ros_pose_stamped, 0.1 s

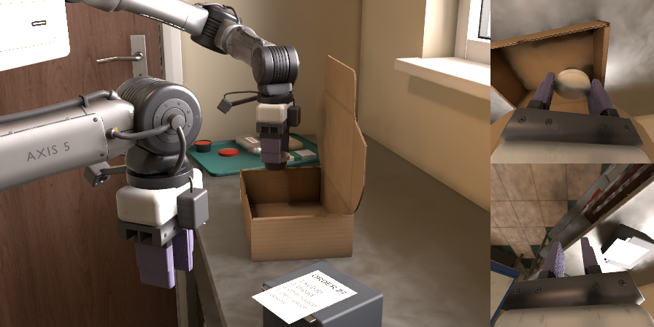R 454 -273 163, 0 0 -100, 12 99 0, 30. L 449 266 136, 0 0 -100, -1 100 0, 56. Base. Camera 704 -791 466, -27 91 -31, 96 28 -2
right_pose: {position: {x: 0.4543, y: -0.2728, z: 0.1632}, orientation: {x: 0.062, y: 0.998, z: 0.001, w: 0.000}}
right_gripper: {position: 0.0298}
left_pose: {position: {x: 0.4491, y: 0.2663, z: 0.1365}, orientation: {x: -0.003, y: 1.000, z: -0.001, w: 0.001}}
left_gripper: {position: 0.0558}
base: {forward: 0.0000, left: 0.0000, turn_left: 0.000}

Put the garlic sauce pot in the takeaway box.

left_pose: {position: {x: 0.4809, y: 0.2252, z: 0.1365}, orientation: {x: -0.068, y: 0.998, z: -0.001, w: 0.001}}
left_gripper: {position: 0.0461}
base: {forward: 0.0000, left: -0.0001, turn_left: 0.000}
